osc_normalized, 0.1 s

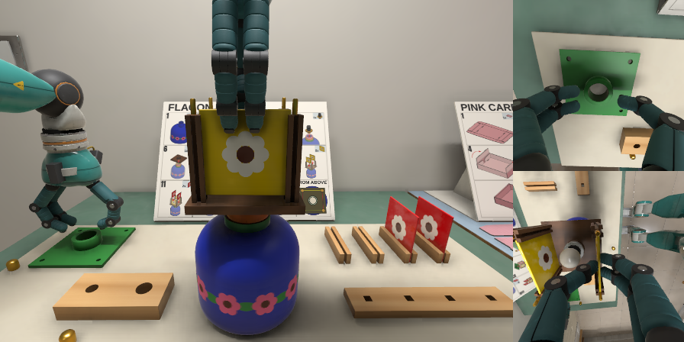R 435 13 265, -7 1 -100, -100 -1 7, 0, tips 0 -7 145, 12 8 146, -12 8 147. L 600 313 50, 0 0 -100, 0 -100 0, 48, tips 0 34 130, 12 -32 131, -12 -32 131. Base. Head 0 17. Camera 200 0 283, 96 0 -30, 0 -100 0

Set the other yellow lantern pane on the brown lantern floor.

[0.000, 0.001, -0.005, 0.000, 0.000, 0.000, 1.00, 0.000, 0.000, 0.000, 0.000, 0.000, 0.000, 0.000, 0.000, 0.000, 0.000, 0.000, 0.000, 0.000, 0.000, 0.000, 0.23, 0.000, 0.000, 0.000, 0.000, 0.000, 0.000, 0.000, 0.000, 0.000, 0.000, 0.000, 0.000, 0.000, 0.000]
